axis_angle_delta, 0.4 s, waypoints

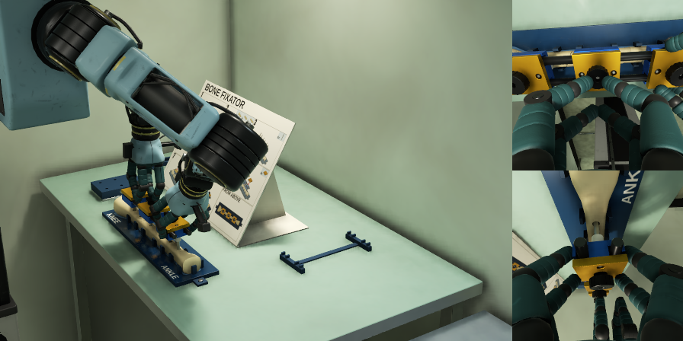R 300 -27 90, -4 59 -81, -100 0 5, 49, tips 19 -31 131, 19 33 131, -19 29 131, -19 -28 130. L 279 75 121, -7 0 -100, -6 -100 0, 8, tips 19 12 129, 19 -12 129, -19 -5 127, -19 7 128. Base. Camera -315 -1367 795, 48 79 -37, 85 -52 0

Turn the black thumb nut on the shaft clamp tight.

right position: 0.1 0.0 0.0; rotation: -0.49 -0.55 0.68 0.1; gripper: 3.4; thumb: 0.0 0.4 -0.1; index: 0.0 -0.8 -0.1; middle: 0.0 0.0 0.0; ring: 0.0 0.3 -0.1
left position: 0.0 0.2 -1.0; rotation: -0.01 0.15 -0.99 6.1; gripper: 0.0; thumb: 0.0 -1.6 -0.7; index: 0.0 2.6 -1.3; middle: 0.0 1.7 -1.0; ring: 0.0 -1.7 -1.0
